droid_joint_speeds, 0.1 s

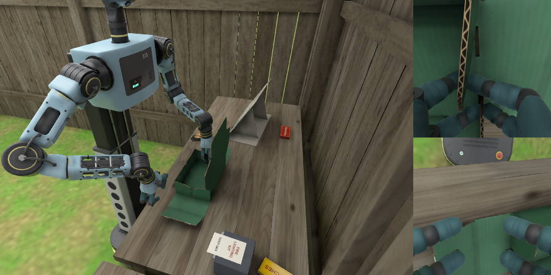R joints -13 62 -31 124 57 -63 -52, 270 -208 90, -3 33 -95, -3 94 33, 34, tips 19 -25 110, 19 25 110, -19 25 110, -19 -25 110. L joints -5 20 -32 106 8 -82 -53, 362 147 38, 17 0 -98, -3 100 0, 0, tips 18 -9 120, 19 -22 130, -19 -7 125, -19 7 125. Torso joints 836. Base. Camera 715 -742 808, -32 76 -56, 92 39 -1

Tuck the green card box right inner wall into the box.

[0.48, -0.49, 0.15, -1.23, 1.14, -0.17, -1.45, 0.75, 0.000, 0.022, -0.007, 0.000, -0.039, -0.001, 0.000, -0.049, -0.011, 0.000, 0.049, -0.011, 0.00, 0.00, 0.00, 0.00, 0.00, 0.00, 0.00, 1.00, 0.000, 0.000, 0.000, 0.000, 0.000, 0.000, 0.000, 0.000, 0.000, 0.000, 0.000, 0.000, 0.000, 0.000, 0.000, 0.00]
